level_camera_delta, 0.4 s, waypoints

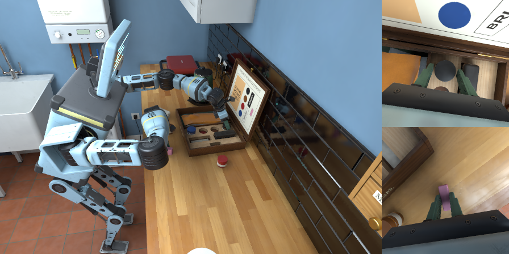R -99 843 902, 27 96 -6, -25 1 -97, 20. L 233 826 1094, 41 91 6, 16 -1 -99, 57. Base. Camera 885, 2 62 79, 100 -3 0

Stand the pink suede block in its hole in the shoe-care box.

R499503500500500500492 L500458500500500500500 B500500500
